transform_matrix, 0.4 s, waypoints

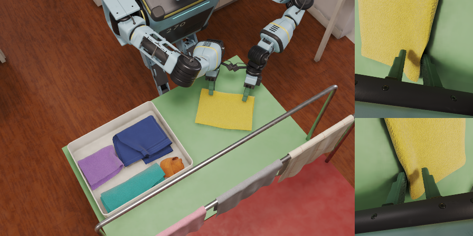R 319 4 807, 44 -30 -85, 60 -60 52, 30. L 424 116 804, 28 -42 -86, -61 61 -50, 29. Base. Camera 1148 -583 2372, -44 21 -87, 50 86 -4
right matrix: 0.667 0.604 0.435 0.319 0.741 -0.600 -0.303 0.004 0.078 0.524 -0.848 0.807; gripper: 0.030
left matrix: -0.740 -0.611 0.281 0.424 -0.667 0.613 -0.424 0.116 0.086 -0.502 -0.861 0.804; gripper: 0.029
base: 0.000 0.000 0.000

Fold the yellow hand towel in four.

right matrix: 0.673 0.631 0.386 0.290 0.735 -0.627 -0.257 0.032 0.080 0.457 -0.886 0.823; gripper: 0.034
left matrix: -0.735 -0.637 0.232 0.395 -0.672 0.642 -0.368 0.144 0.086 -0.427 -0.900 0.819; gripper: 0.034
